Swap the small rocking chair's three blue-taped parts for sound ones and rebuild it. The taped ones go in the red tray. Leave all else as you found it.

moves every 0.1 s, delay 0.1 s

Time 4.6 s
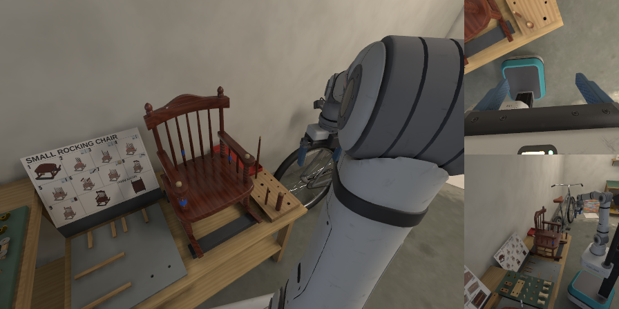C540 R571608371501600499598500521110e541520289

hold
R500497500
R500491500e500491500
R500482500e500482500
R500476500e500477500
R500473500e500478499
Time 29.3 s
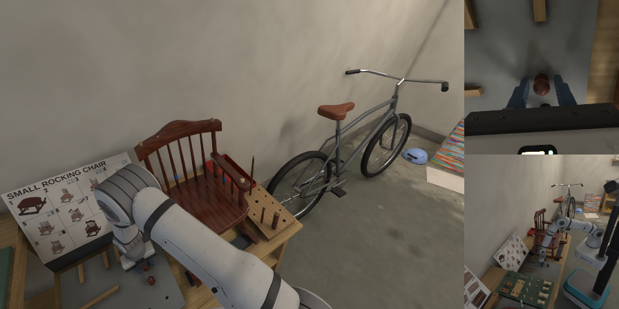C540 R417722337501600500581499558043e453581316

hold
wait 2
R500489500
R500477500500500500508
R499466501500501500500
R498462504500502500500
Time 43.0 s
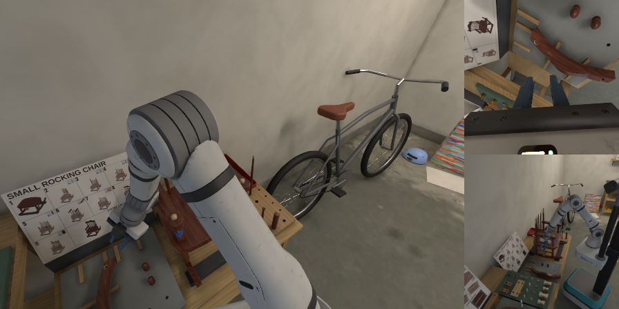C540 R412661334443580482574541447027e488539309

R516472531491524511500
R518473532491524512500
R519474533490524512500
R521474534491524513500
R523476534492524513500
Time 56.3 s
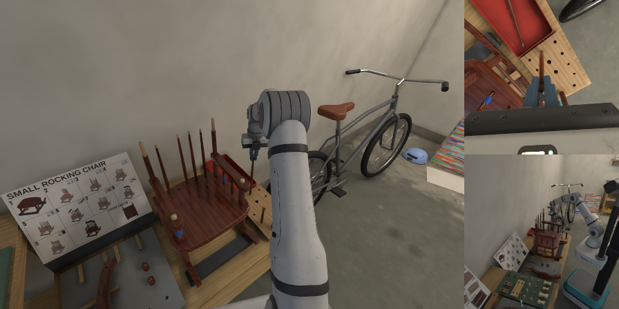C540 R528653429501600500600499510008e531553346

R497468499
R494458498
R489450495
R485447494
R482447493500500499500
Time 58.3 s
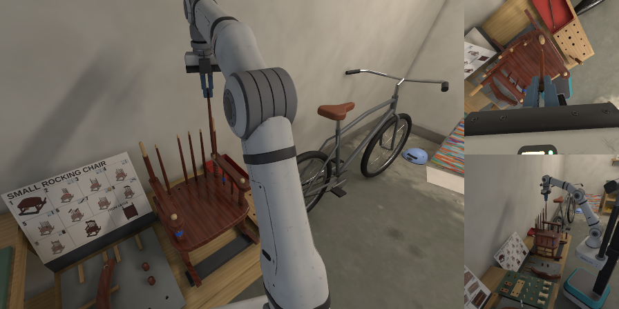C540 R479572406502600501600498509008e512536322

R453524480499500501500
R454528484499500501500
R456532493
R459535503500500501500
R468537510501500501500
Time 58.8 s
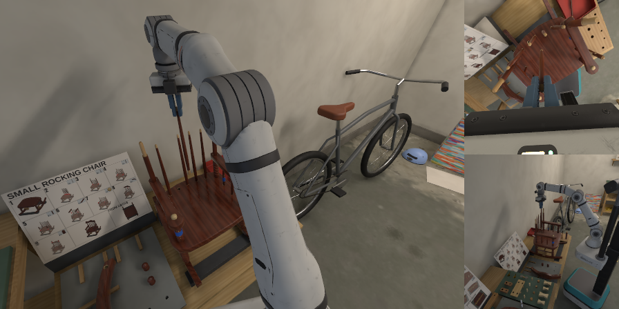C540 R456586399502600499600498509008e502539322

R479536511
R490527507
R497517503
R500509500
R501506500
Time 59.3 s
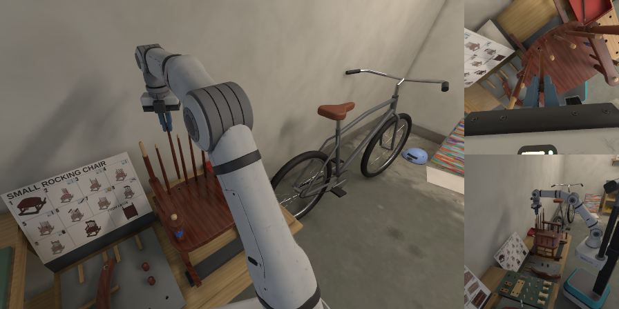C540 R448600402501600500600499509008e498543325

hold
R500501500
hold
hold
R495506500
R491513500
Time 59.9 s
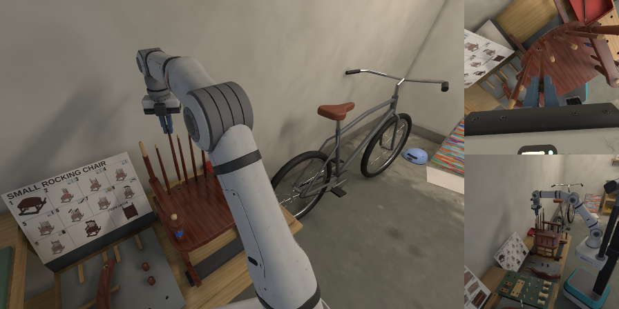C540 R448602402501600500600499509008e498543325

R490516500
R494513500
R497511500
R499511500
R500511500
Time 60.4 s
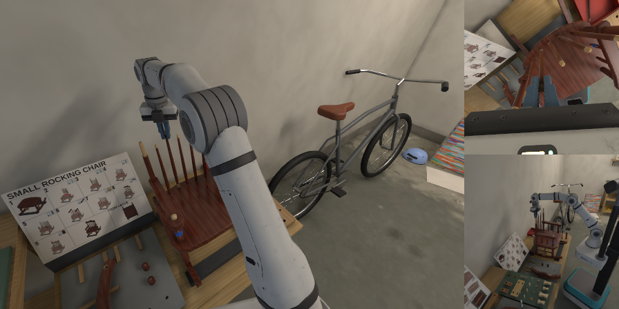C540 R444609403501600500600499509008e496545327

R501509500
R500506500
R500502500501500500500
hold
hold
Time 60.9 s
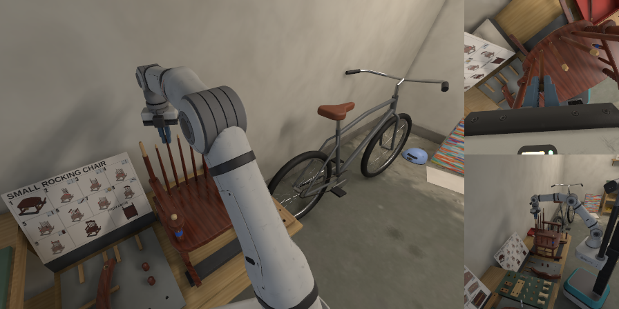C540 R444612403501600500600499509008e496545326

hold
R500500500
R500502500
R500505500
R500508499
R500510499
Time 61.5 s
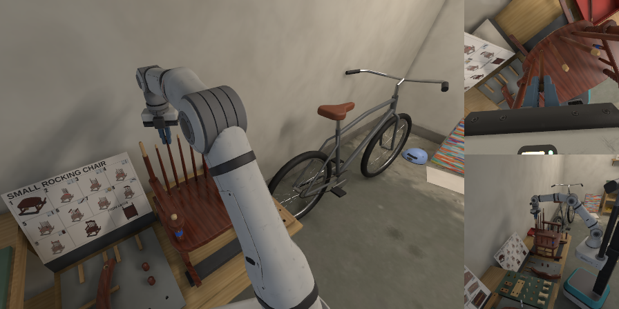C540 R444614402501600500600499509008e496545326

R500507499500500500519
R500503500
hold
hold
hold
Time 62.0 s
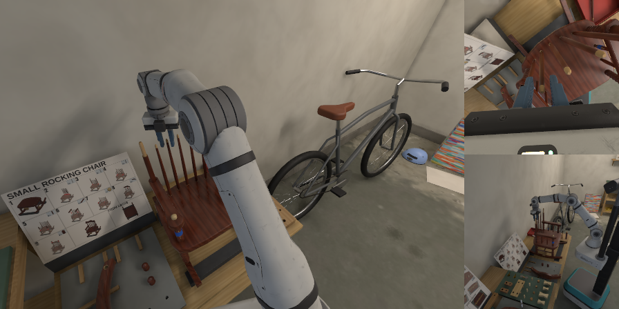C540 R444616402501600500600499509027e496545327

hold
hold
hold
R500489500
R501477500500500500526
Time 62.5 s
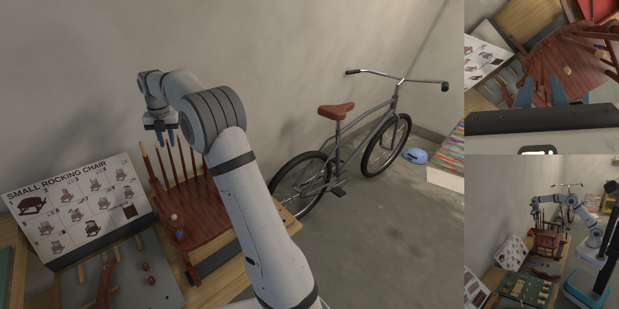C540 R444615402501600500600499509027e496545326

R504466499500498500500
R511466499500496500500
R527483498500492500500
R543505496500488500500
R552519494500487500500
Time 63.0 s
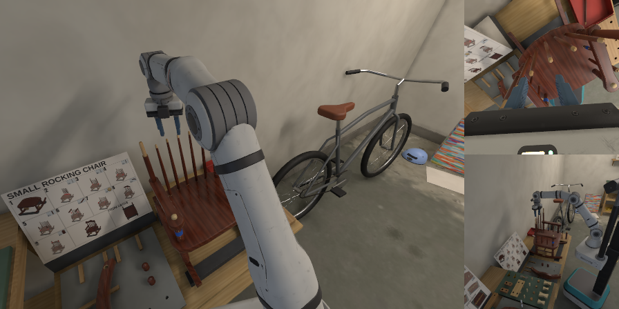C540 R455605402501600500598499520052e503539323

R552523495500488500500
R550525495500489500500
R550527495500489500500
R550528494500489499500
R549528494500489499500
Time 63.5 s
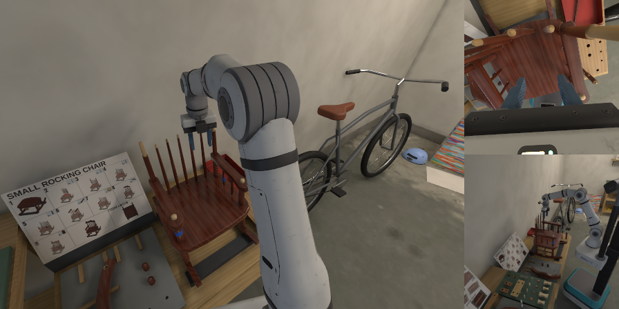C540 R481618399500600500592500540053e515532317

R548529494500488500500
R546531494500488500500
R538536495500490499500
R527539496500492499500
R514536498
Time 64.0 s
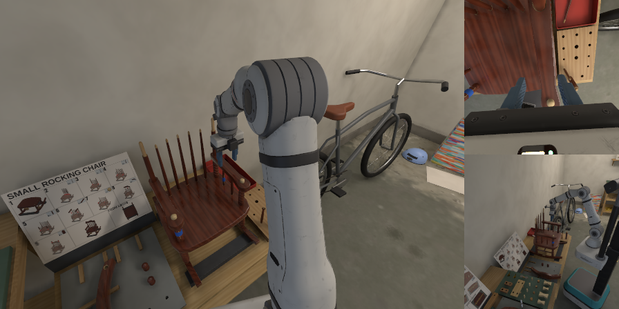C540 R502636397500600500582500557053e522532319

R505530499
R500522500
R499517500
R500508500
hold
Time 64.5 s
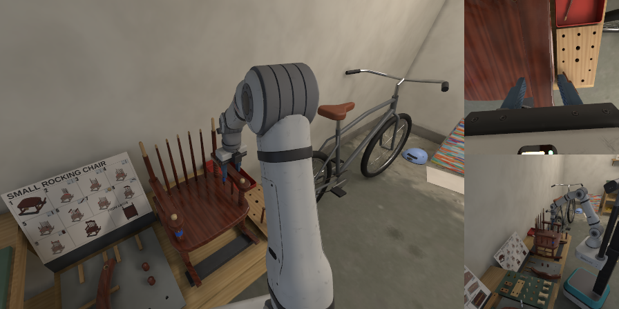C540 R503647396501600500582500558053e521535323

R500499500500499500500
R500500500
R500500500500500500500
R500500500500501500460
R500499500500500500460
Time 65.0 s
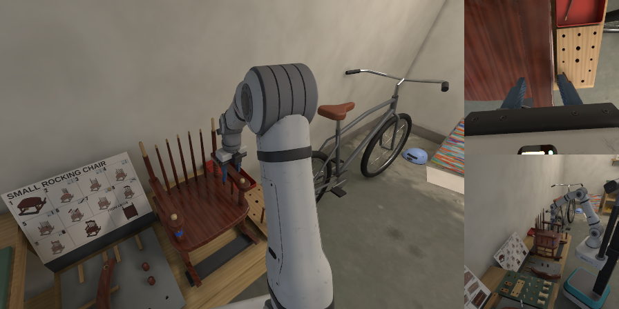C540 R503647397501600500581500558050e521535324

R500500500500500500460
R500500500500500500460
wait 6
R500499500
R500494500
R500487500
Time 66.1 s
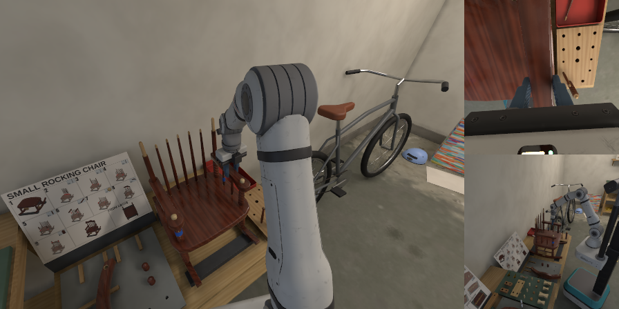C540 R503647397501600500581500558034e521534323

R500478500
R500471500
R500462500
R499456500
R499453499
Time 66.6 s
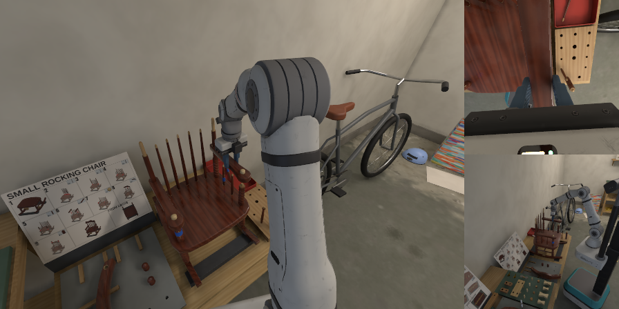C540 R503630397501600500581500558034e523530316

R500454500
R500454500
R500454500
R500454500
R500456500
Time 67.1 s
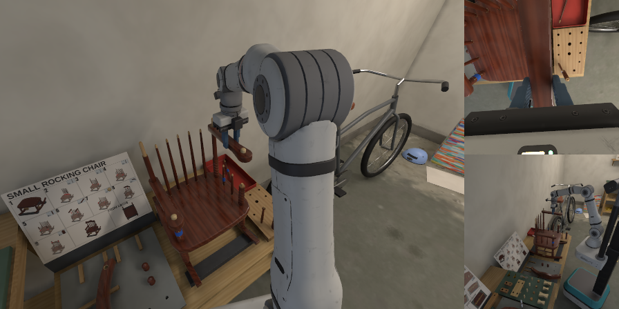C540 R503606396501600500582499558034e525527309

R500463500
R500472500
R500484500
hold
hold
